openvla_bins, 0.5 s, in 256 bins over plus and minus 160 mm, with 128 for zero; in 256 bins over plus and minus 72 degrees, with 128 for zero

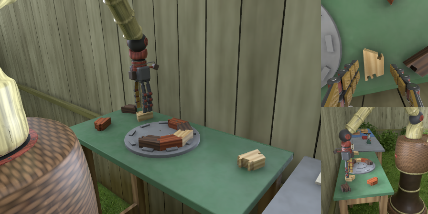R -80 -6 1111, 5 94 32, -58 -23 78, 68. Base. Camera 416, -5 -94 -33

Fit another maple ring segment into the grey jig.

129 148 134 128 128 129 81 128 128 128
